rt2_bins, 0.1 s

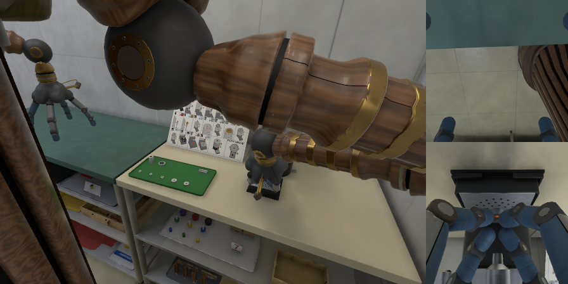R 519 -346 71, 60 0 -80, 57 71 43, 17, tips 0 -20 176, 17 0 174, 0 17 174, -17 0 174. L 354 474 189, 1 0 -100, 68 -74 0, 195, tips 0 110 179, 110 0 179, 0 -110 179, -110 0 179. Base. Camera -147 -403 548, 82 34 -46, 39 -92 2

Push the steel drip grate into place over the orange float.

0 137 128 128 129 119 128 237 128 138 123 115 128 121 128 115 121 141 128 121 128 128 128 128 128 128 0 128 128 128 128 128 128 128 128 128 128 128 128 128 128 128
